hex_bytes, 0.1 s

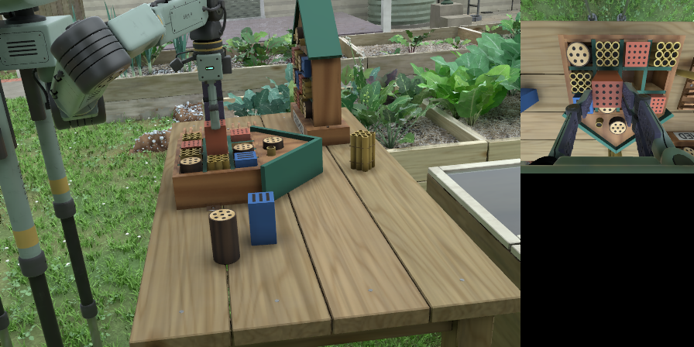R -126 333 1189, 0 100 0, -9 0 100, 48. Base. Camera 505, -3 37 93, 100 7 0

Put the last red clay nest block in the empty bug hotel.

7FF7FF894800800800ADF800800800
